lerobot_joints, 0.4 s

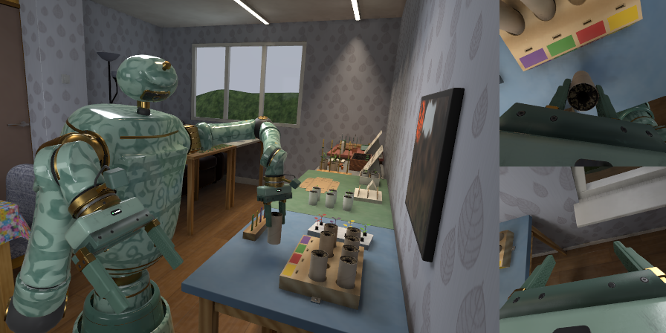R joints 32 31 30 137 150 164 111, 454 -408 243, 71 1 -70, 0 -100 -1, 110. L joints 117 49 -114 119 110 -80 57, 467 195 122, 13 -8 -99, -58 -82 0, 44. Torso joints 256. Base. Camera 730 -740 502, -36 91 -20, 93 37 5
{"right_j1.pos": 31.5, "right_j2.pos": 30.5, "right_j3.pos": 29.8, "right_j4.pos": 136.9, "right_j5.pos": 149.6, "right_j6.pos": 164.3, "right_j7.pos": 111.0, "right_grip.pos": 100, "left_j1.pos": 116.7, "left_j2.pos": 48.8, "left_j3.pos": -113.9, "left_j4.pos": 119.5, "left_j5.pos": 110.4, "left_j6.pos": -79.7, "left_j7.pos": 57.4, "left_grip.pos": 40, "t1.pos": 255.9, "forward.pos": 0.0, "left.pos": 0.0, "turn_left.pos": 0.0}

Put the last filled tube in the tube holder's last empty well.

{"right_j1.pos": 31.5, "right_j2.pos": 30.5, "right_j3.pos": 29.8, "right_j4.pos": 136.8, "right_j5.pos": 149.7, "right_j6.pos": 164.3, "right_j7.pos": 110.9, "right_grip.pos": 100, "left_j1.pos": 112.9, "left_j2.pos": 34.4, "left_j3.pos": -109.2, "left_j4.pos": 93.4, "left_j5.pos": 118.8, "left_j6.pos": -81.7, "left_j7.pos": 45.6, "left_grip.pos": 37, "t1.pos": 255.8, "forward.pos": 0.1, "left.pos": -0.2, "turn_left.pos": 0.0}
